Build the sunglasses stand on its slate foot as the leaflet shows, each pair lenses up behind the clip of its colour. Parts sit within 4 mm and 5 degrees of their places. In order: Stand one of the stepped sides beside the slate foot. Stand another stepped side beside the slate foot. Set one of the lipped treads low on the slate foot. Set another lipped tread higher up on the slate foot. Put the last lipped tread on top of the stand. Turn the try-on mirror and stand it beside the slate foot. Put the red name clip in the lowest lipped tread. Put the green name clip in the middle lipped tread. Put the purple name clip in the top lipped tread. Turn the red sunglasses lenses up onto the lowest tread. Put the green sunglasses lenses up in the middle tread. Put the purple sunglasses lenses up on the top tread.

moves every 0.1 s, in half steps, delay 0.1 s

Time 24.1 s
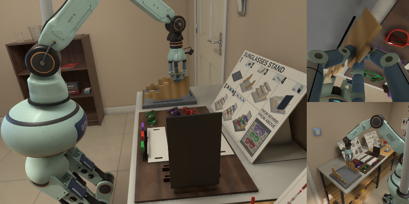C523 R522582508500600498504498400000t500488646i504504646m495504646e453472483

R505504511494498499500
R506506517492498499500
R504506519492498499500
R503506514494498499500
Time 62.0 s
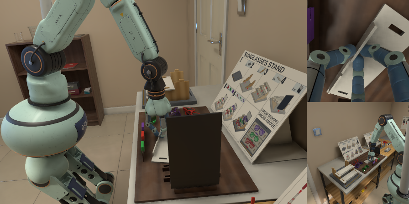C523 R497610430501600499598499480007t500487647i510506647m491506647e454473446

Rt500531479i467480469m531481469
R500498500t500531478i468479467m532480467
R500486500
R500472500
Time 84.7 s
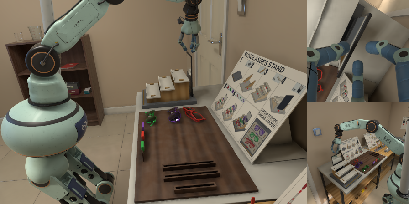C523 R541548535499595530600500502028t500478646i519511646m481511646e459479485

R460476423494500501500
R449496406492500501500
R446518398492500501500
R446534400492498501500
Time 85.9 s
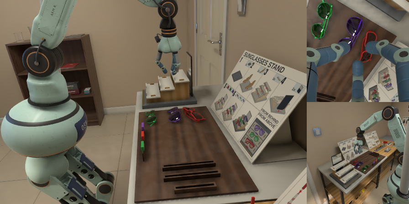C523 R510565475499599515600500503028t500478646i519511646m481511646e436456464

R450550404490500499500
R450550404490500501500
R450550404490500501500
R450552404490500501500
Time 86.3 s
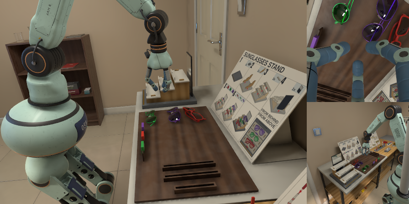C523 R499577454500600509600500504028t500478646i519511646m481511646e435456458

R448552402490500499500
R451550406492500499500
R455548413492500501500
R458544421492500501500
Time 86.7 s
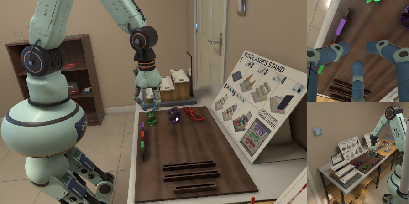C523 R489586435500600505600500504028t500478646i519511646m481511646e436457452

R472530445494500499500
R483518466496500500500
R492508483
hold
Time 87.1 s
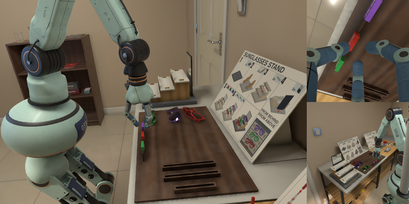C523 R482594422500600501600500504028t500478646i519511646m481511646e438460446

R500500500498500500500
hold
hold
R502510500
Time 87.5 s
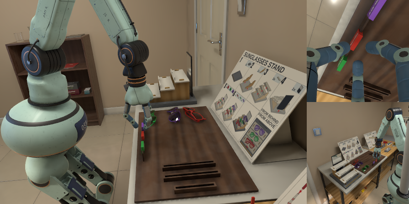C523 R482594421500600500600500504028t500478646i519511646m481511646e438460446

R502522500
R500534498500498500500
R500538498
R500532500
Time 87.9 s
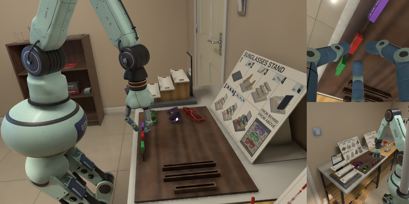C523 R482598421500600500600500505028t500478646i519511646m481511646e441462444

R500524502
R500512500
hold
hold
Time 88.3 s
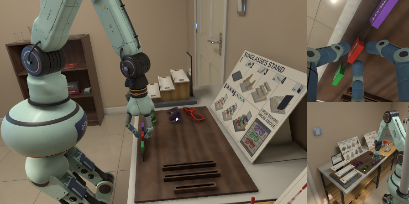C523 R482604421500600500600500505028t500478646i519511646m481511646e445465443

hold
Rt500504500i496498500m503498500
hold
Rt500504500m503498500
Rt500504500i496498500m504498500
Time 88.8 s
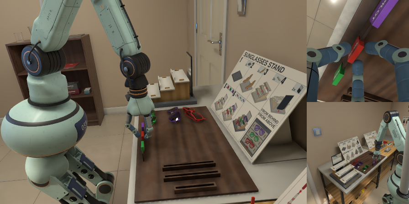C523 R482604421500600500600500505022t500481646i516509646m483510646e445465443

Rt500504500i496498500
Rt500504500i496498500m504498500
Rt500504500i496498500m504498500
Rt500499500i500499500m504497500
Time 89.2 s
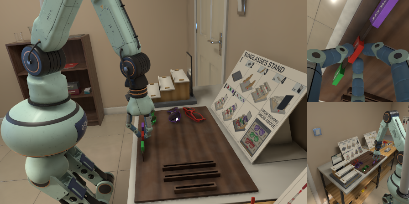C523 R482604421500600500600500505014t500485647i513508647m487508647e445465443

Ri501500500m504497500
Rm505497500
Rt500508497i491495496m507495496
Rt500521489i477486484m520488484
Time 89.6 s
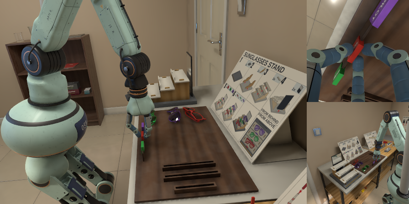C523 R482604421500600500600500505013t500483647i513508647m490506647e445465443

Rt500530481i466480471m530481471
Rt500532478i470480471m530480469
R500494500t500531479i470481471m528480472
R500480500t500529480m530480470
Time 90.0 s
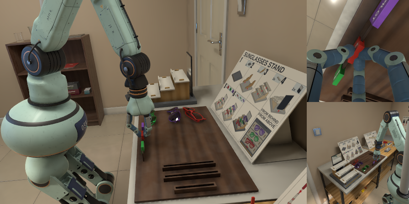C523 R482604421500600500600500505003t500487646i505506644m495506644e445465443

R500460500i471480471
R500442502
R501436514
R501436532
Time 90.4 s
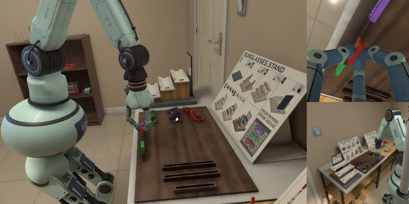C523 R482595421500600500600500505003t500488645i505506644m495506644e439461445

R500452556
R498476580
R499492602
R500498617
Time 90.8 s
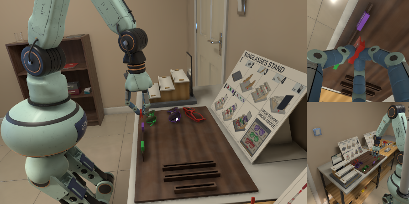C523 R482585436500600499600500505003t500488645i505506644m495506644e431454456

R499500625
R497500624
R499500625
R499502623
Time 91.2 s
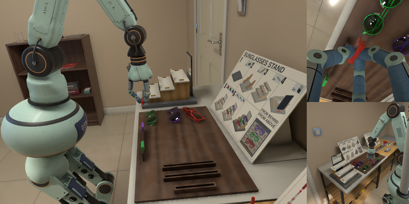C523 R482585462500600499600500505003t500488645i505506644m495506644e429453465

R499502627
R499502625
R499500627
R501500627
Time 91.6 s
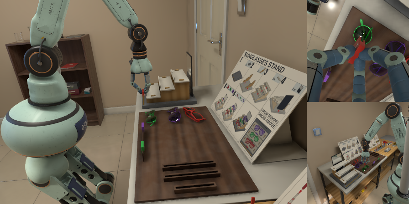C523 R481585489500600499600500505003t500488645i505506644m495506644e430454474

R501504627
R499506625
R500512619
R501520609
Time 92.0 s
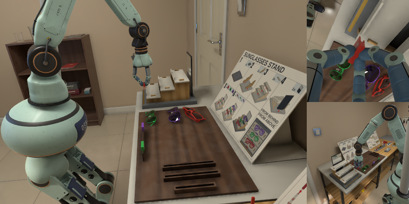C523 R481585513500600499600500505003t500488645i505506644m495506644e433457483

R501524587
R500520556
R501514530
R501506510
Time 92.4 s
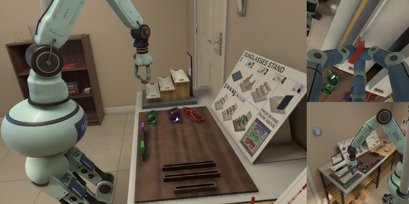C523 R481590533500600499600500505003t500488645i505506644m495506644e437463494

R500502502
R500500500
hold
R502502500498500500500
R502508502494502499500
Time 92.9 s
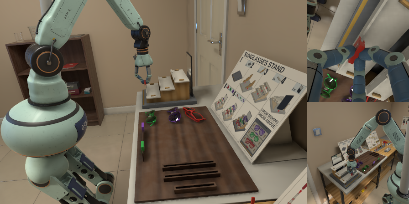C523 R481590534500600500600500505003t500488645i505506644m495506644e438463494

R500514502492502499500
R500516502
R500516500
R500516500
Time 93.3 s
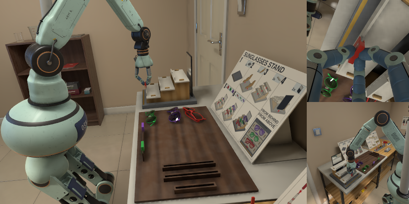C523 R481593534501600496600499504003t500488645i505506644m495506644e439465496

R500514500
R504508500
R504506500
R502510500
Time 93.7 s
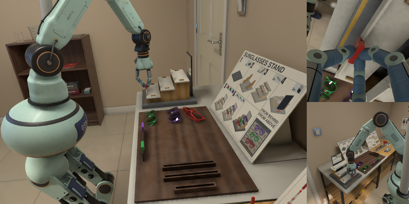C523 R482596534501600496600499504003t500488645i505506644m495506644e441467497

R500512500
R500514500
R500510500
hold
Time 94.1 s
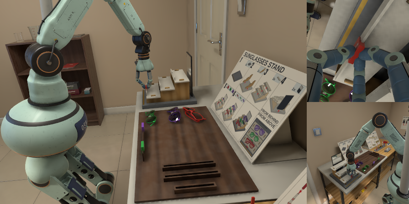C523 R482598534501600496600499504003t500488645i505506643m495506644e442468498

R498504500
hold
hold
R500504500500500502500t500515492i484489488m517488487
Rt500499500i499500500m501500500
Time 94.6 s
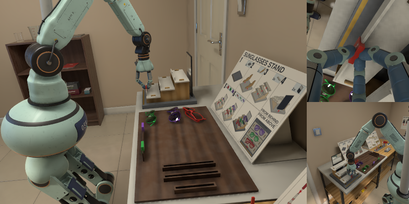C523 R482598534500600496600500504003t500488645i505506644m495506644e442468498

Rt500498500i502501500m498501500
Rt500496500i503502500m497502500
Rt500493500i508503500m492504500
Rt500491500i509503501m491503501
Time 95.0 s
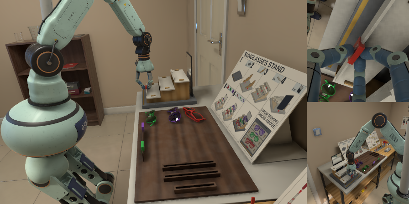C523 R482599534500600496600500504012t500483646i509508644m491509645e442468498

Rt500495501i509502502m491502502
Ri506501502m494501502
R500492500m496501501
R500478500i502501501
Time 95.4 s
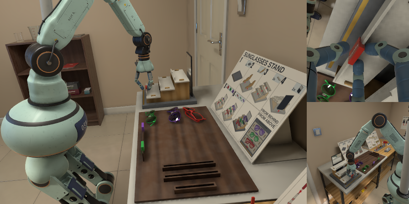C523 R482598534500600496600500504026t500478646i517510646m483511646e442468498

R500460496
R499442490m499500500
R499438472i501500500
R500450444
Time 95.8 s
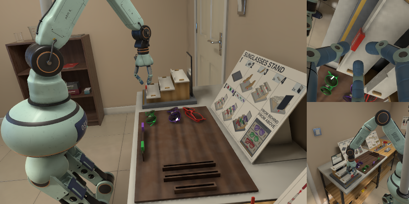C523 R481587531500600496600500504028t500478647i518511646m481511646e436462492

R503470416500500500500
R501482396
R500494385500500500500
R500504381
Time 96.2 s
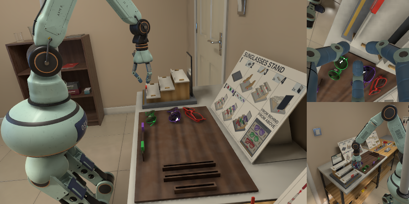C523 R482582510500600497600500504028t500478647i519511646m481511647e431455480

R503510380500500500500
R501514377
R501514379
R501514379
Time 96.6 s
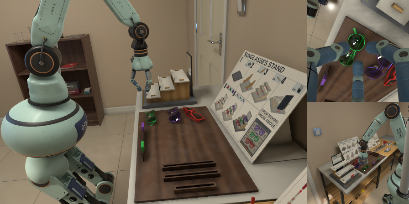C523 R482585487500600498600500504028t500478647i519511646m481511647e430454473

R503514380500500500500
R503514380
R501514379
R500514381
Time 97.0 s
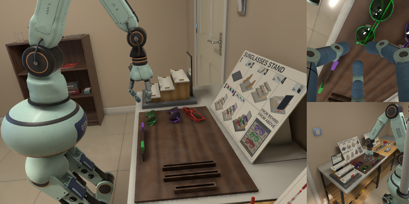C523 R482588457500600499600500504028t500478647i519511646m481511647e432454462

R503514380
R503514380
R503516380500500500500
R503516378
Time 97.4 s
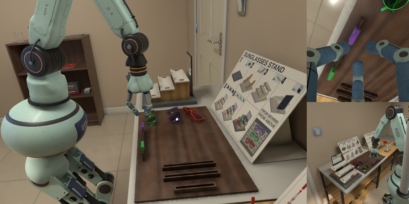C523 R483591432500600500600500504028t500478647i519511646m481511647e436457451

R502514382
R501512392
R501510414
R502508444
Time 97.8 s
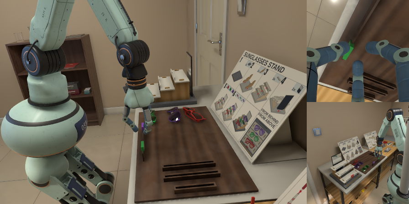C523 R483593409500600500600500504028t500478647i519511646m481511647e439462440

R503506470
R501502488
hold
R500500500500500500500
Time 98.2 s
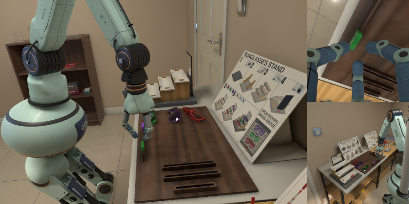C523 R483594405500600500600500504028t500478647i519511646m481511647e440463438

hold
hold
R500510500
R500522500
R500534500
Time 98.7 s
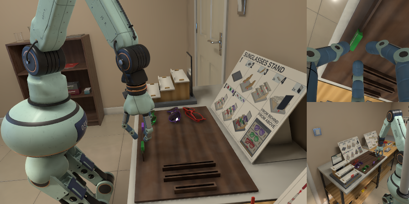C523 R483596405500600500600500504028t500478647i519511646m481511647e441464437

R498540500
R498534500
R500526500
R500514500
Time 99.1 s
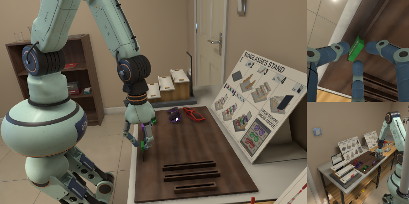C523 R483603405500600500600500504028t500478647i519511646m481511647e444467435

hold
hold
hold
Rt500505500i496498500m504497500
hold
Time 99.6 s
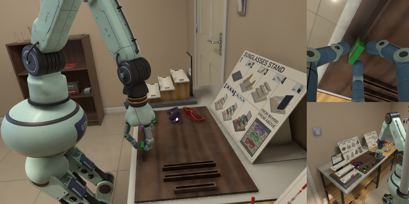C523 R483604405500600500600500504027t500479647i519511646m481511647e445468434

Rt500505500i496498500
Rt500505500i496498500m504498500
Rt500505500i496498500m504498500
Rt500505500i496498500m504498500
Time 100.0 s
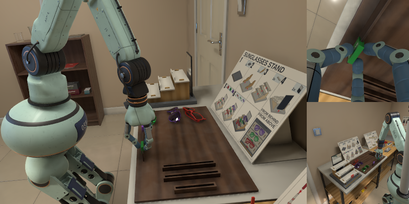C523 R483604405500600500600500504016t500485647i514508647m486508647e445468434

Rt500500499i496497500
Rt500499500i495497500m500500499
Ri495496499
Rt500507497i493495496m508495496
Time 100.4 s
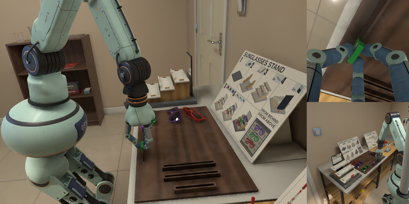C523 R483604405500600500600500504013t500484647i510507647m487508646e445468434

Rt500520489i480487484m523486485
R500500500t500530480i469481471m533480472
R500492500t500532478i470480470m530480471
R500478500i470480470m529480471
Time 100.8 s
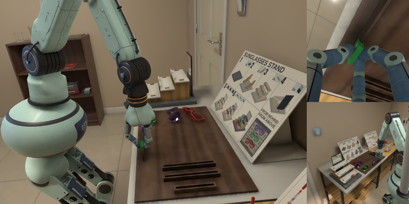C523 R483603405500600500600500504003t500487645i505506644m495506644e445468435

R500460500t500529480m529480471
R502442502
R502436516
R504442539
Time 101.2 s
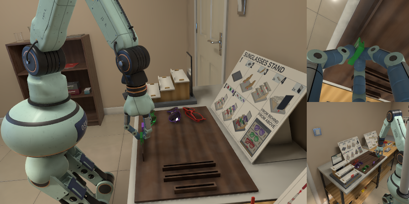C523 R483594405500600500600500504003t500488645i505506644m495506643e441464437

R509446567
R513446592
R515452610
R516462618
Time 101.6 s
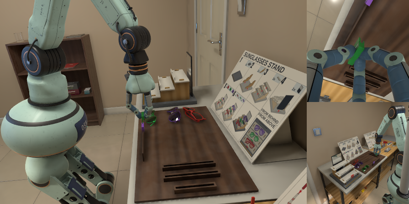C523 R485582421500600499600500504003t500488645i505506644m495506643e433456448

R515474622
R517486622
R517494624
R517500628
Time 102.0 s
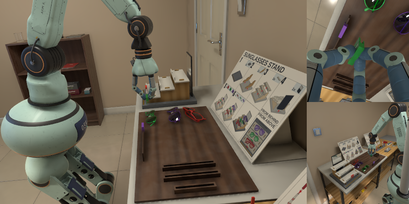C523 R488577448500600499600500504003t500488645i505506644m495506643e428452459

R517502628
R517502628
R517502628
R517502626
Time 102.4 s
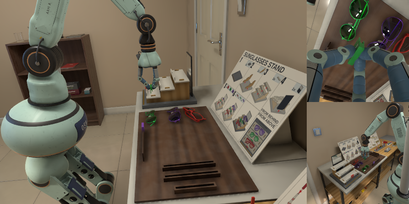C523 R492577476500600499600500504003t500488645i505506644m495506643e429453467

R517504624
R517506626
R519510627
R519514629
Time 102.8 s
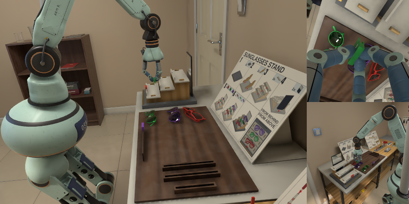C523 R495577503500600499600500504003t500488645i505506644m495506643e434456476

R517516624
R516518616
R513518592
R509514563502500500500
